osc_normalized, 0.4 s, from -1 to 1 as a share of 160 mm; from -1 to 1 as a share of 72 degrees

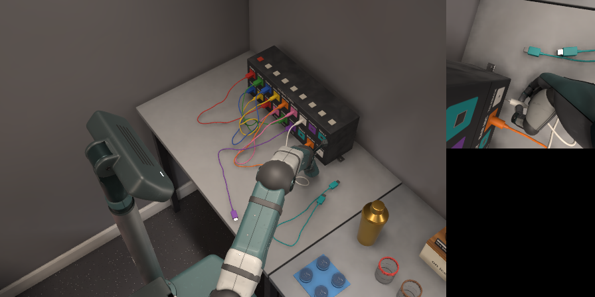R 670 395 40, 50 73 -47, 0 -55 -84, 1, tips 17 35 106, 19 57 108, 7 45 63. Base. Camera -132 -382 1497, 30 54 -78, 83 -55 -6

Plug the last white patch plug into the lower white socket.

[0.010, 0.006, -0.002, -0.014, 0.020, -0.001, 1.00, -0.002, -0.016, 0.008, -0.002, 0.011, 0.013, 0.000, 0.000, 0.013, 0.000, 0.000, 0.000]
